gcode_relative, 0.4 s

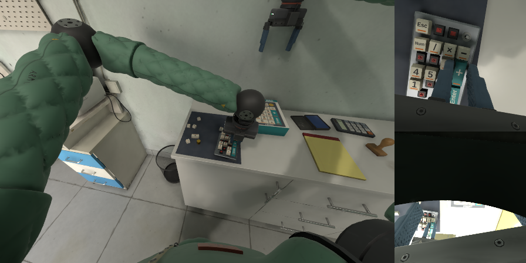R 741 -407 326, 0 0 -100, 0 -100 0, 110. L 489 -212 48, 19 -8 -98, -40 -91 0, 19. Camera 143 -14 465, 71 -7 -70, -11 -99 0

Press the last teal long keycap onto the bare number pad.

T1 G91 G1 X0.0 Y-0.1 Z0.0
T2 G91 G1 X0.1 Y-0.4 Z6.3 A0.0 B0.0 C0.0 S4.3
